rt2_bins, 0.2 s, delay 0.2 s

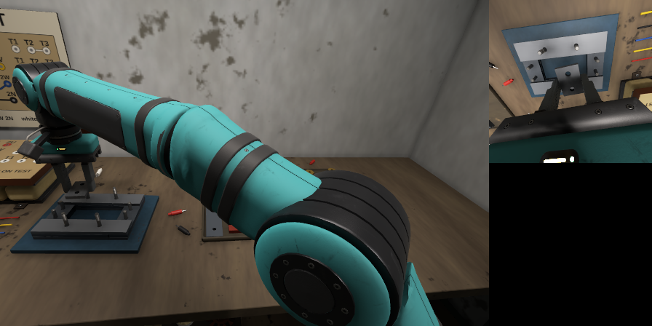R 494 811 110, 1 -1 -100, -28 96 -1, 40. Camera 53 405 465, 87 6 -48, 11 -99 7

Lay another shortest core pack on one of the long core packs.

0 127 134 117 127 130 126 187
